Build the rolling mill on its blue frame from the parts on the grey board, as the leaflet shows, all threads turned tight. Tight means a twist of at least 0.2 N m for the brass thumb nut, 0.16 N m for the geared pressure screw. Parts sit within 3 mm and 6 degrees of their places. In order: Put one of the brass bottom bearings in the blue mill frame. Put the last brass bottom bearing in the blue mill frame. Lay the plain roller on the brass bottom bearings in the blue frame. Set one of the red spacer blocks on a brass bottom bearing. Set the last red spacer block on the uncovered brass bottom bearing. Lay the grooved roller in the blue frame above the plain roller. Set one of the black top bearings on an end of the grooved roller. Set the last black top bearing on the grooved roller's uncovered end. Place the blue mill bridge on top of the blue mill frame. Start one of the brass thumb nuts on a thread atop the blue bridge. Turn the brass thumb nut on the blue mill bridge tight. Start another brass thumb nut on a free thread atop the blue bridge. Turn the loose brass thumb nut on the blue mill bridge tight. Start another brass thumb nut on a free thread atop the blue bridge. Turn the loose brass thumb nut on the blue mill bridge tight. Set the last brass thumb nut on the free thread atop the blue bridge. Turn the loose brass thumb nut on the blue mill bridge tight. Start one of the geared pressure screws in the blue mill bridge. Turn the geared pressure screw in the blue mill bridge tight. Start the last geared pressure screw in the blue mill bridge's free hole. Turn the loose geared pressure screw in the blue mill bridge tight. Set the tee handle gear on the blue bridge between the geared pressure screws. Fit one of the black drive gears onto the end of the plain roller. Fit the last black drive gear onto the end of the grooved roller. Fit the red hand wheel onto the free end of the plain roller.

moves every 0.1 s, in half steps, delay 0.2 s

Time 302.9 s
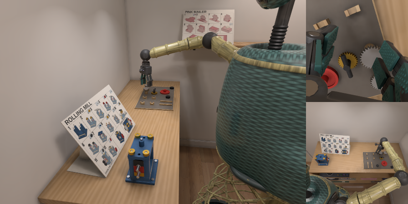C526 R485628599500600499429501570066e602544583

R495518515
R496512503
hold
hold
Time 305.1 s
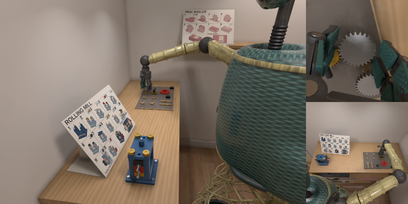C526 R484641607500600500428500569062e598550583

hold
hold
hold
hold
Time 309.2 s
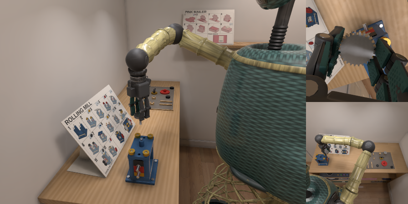C526 R485595408501600500579499439049e528526523

R500490383499458502500
R501498403499474502500
R500508429
R500516462
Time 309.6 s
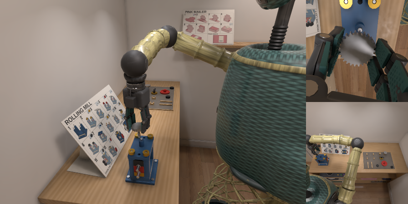C526 R485594384500600501592500462049e518527502

R500522487
R501514498
R500504500500500500500
hold
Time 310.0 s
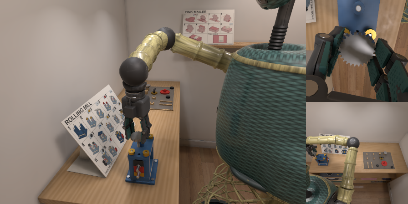C526 R485598381500600500592500461049e516529497

hold
hold
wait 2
R502500501
R503500504
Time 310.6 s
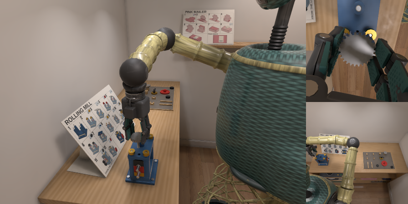C526 R485598381500600500592500461049e515529497

hold
hold
R501498498
hold
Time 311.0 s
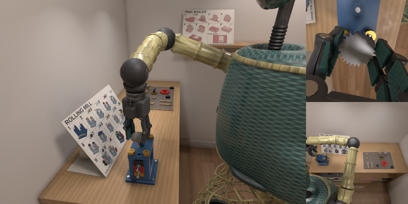C526 R485598381500600500592500461049e516529497

R500502500
R499510502
R501520503
R502526501
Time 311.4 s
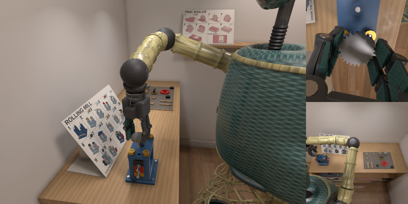C526 R485600381500600500592500461049e515530497

R500524500
R500520500
R499516497
R499512497
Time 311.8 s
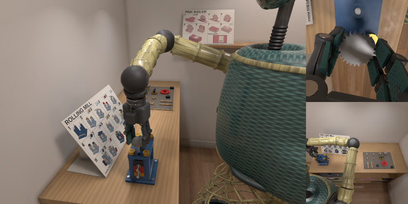C526 R485605381500600500592500461049e515532498

R499510497
R501512498
R500512500
R500512500
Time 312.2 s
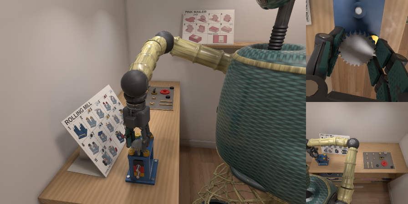C526 R485608381500600500592500461049e514534497

R502508501
R500502500500500500500
hold
hold
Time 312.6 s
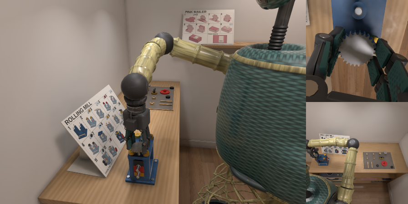C526 R485609381500600500592500461049e514535497

R500500500500522500500
R500500500500548500500
R500500500500574500500
R500500500500594500500
R500500500500604500500e510458487
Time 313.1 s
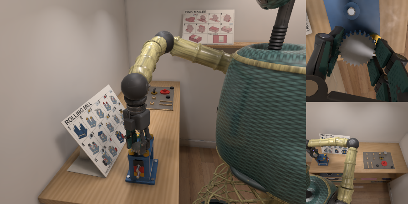C526 R485609381500600500568500426049e514532496

R500500500500606500500
R501500498500604500500
R501500498500604500500
R501500498500606500500e515452483
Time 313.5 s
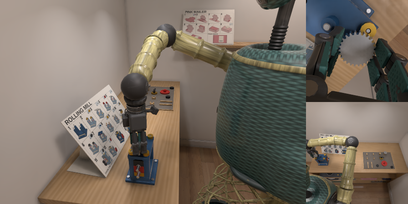C526 R485610381500600500494500400049e517523494

R501500498500606500500
R501500498500604500500e519448478
R501498498500604500500
R501498498500606500500
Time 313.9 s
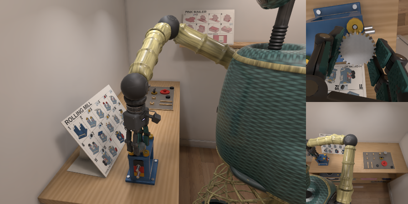C526 R485610381501600500431500428049e520512489

R501498498500606500500e523444466
R501498498500604500500
R502498496502604501500e528442456
R502498496502606501500
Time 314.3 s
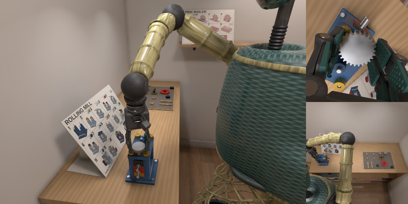C526 R485610381501600499400501500049e525501483

R500498496500604500500e534442447
R499498497500598500500e527456457
R499498497500590500500e513480477
R499498497500588500500e502496496
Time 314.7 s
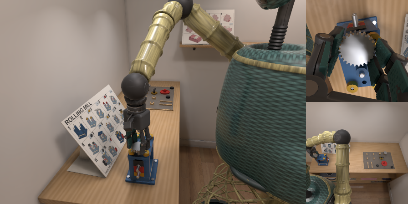C526 R485610381500600500435500576049e532489473

R499498497500588500500e500498496
R499498497500588500500e499498497
R499498497500588500500e500500500
R499498497500586500500e496506503
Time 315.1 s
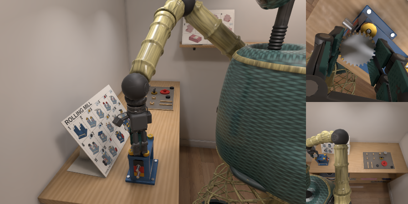C526 R485610381500600500497500600049e532488472

R499498497500586500500e498504504
R499498497500588500500e496506505
R499498497500588500500e501498498
R499498497498588499500e501498498
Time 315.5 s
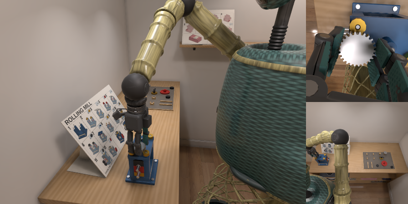C526 R485610381500600500553500585049e532489473

R501498498498588499500e499500502
R501498498498586499500e497506507
R501498498498586499500e497506507
R501496498498578499500e498504504
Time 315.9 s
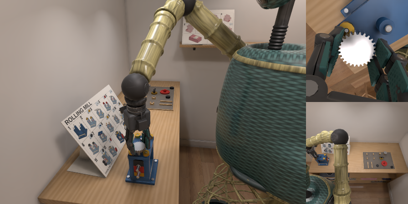C526 R485610381500600500597500526049e532488472

R501496498500564500500e499500502
R501496498500542500500
Re497504505
hold
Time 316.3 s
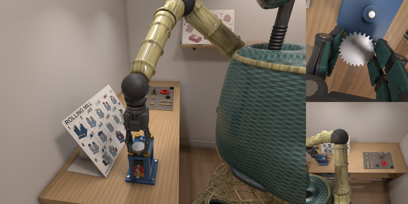C526 R485610381500600500599500487049e532488472

hold
R501496498500500500510
R501498498498500499509
hold
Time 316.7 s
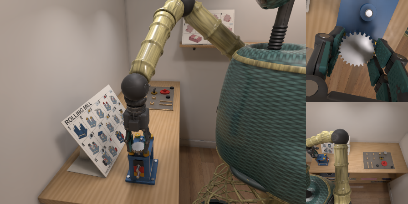C526 R485610381500600500599500485049e532489472

hold
hold
R500496500500484500500
R500492500500462500500
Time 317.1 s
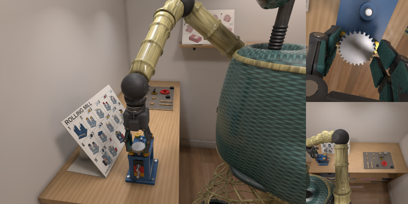C526 R485610381501600500599499487058e531489473

R499490502500432500500
R500490500500406500500
R500494500500394500500
R500498500500392500500
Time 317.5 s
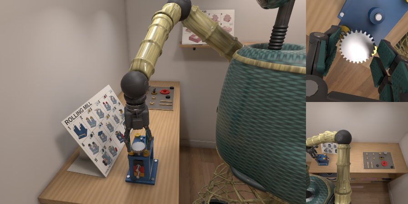C526 R485608381501600500594499533058e528496480

R500500500500392500500
R500502500500392500500
R502502501499392502500
R502500501499392502500
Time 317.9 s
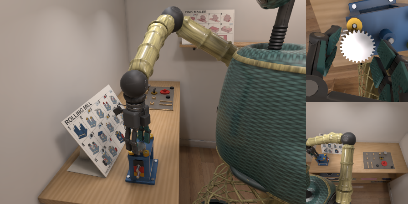C526 R485608381501600500529500596058e522509488

R500500500500394500500
R501500498500396500500
R500502500500398500500
R500500500500398500500
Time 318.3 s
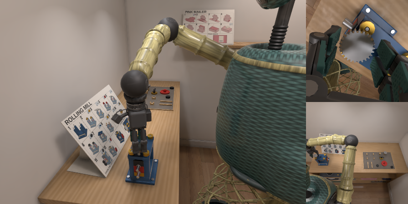C526 R485607381501600500460501592058e518520494

R500500500500398500500
R500500500500396500500
R500502500500398500500
R500500500500398500500
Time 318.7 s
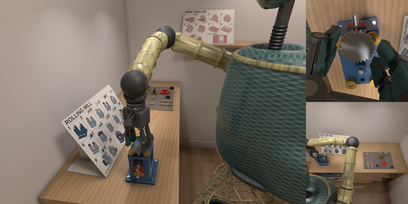C526 R485608381501600500407501536058e515529496

R500500500500398500500
R500502500499398502500
R501506498500398500500
R500508500500404500500
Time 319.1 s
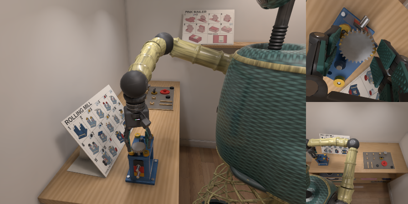C526 R485608381501600500408500460058e513537498

R500510500500422500500
R502510501500446500500
R503506499500474500500
R500500500500494500480
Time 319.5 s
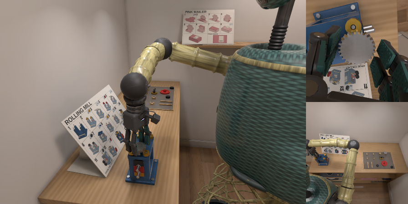C526 R485610381501600500448500414058e512543498

hold
hold
hold
R500500500500508500500
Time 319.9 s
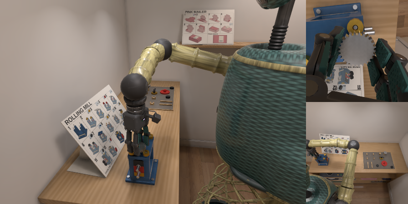C526 R485610381501600500449500414049e512543498

R500500500502528501500
R500500500502554501500
R500500500500580500500e504482497
R500500500502598501500
